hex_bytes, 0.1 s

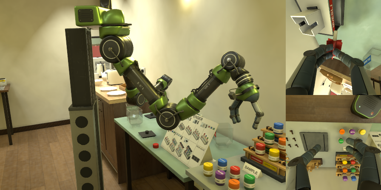R 379 333 952, 0 100 1, -51 -1 86, 65, tips 0 -41 145, 12 40 146, -12 40 146. L 149 540 2059, 23 82 52, -91 37 -19, 0, tips 0 7 145, 12 -7 146, -12 -7 146. Base. Camera 1494, -1 22 98, 100 4 0

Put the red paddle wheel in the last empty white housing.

8008008008008008007C78008008008008008008008008007E97AC7E281C83F8D5FFF800800800800800800800800800800800800
